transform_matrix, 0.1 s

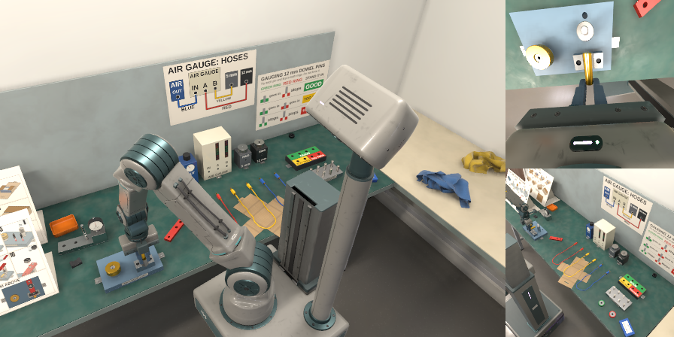R 226 -354 898, 0 0 -100, -99 13 0, 13. Base. Camera 417 445 1908, -48 -61 -63, -80 60 3
matrix: -0.126 -0.992 -0.004 0.226 -0.992 0.126 0.001 -0.354 0.000 0.004 -1.000 0.898; gripper: 0.013
base: 0.000 0.000 0.000

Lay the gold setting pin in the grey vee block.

matrix: -0.118 -0.993 0.005 0.226 -0.993 0.118 0.009 -0.354 -0.010 -0.004 -1.000 0.867; gripper: 0.007
